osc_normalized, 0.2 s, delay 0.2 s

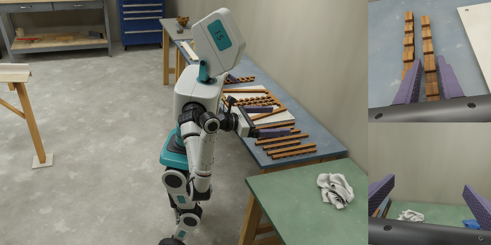R 392 -354 493, 90 43 -7, 43 -90 -1, 128. L 180 845 12, 71 41 -58, 50 -87 0, 29. Base. Camera 257 -1333 1130, -17 79 -58, 97 24 4

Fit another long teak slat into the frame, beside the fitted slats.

[0.000, 0.000, 0.000, 0.000, 0.000, 0.000, -1.00, 0.000, 0.000, 0.000, 0.000, 0.000, 0.000, 0.99, 0.000, 0.000, 0.000]
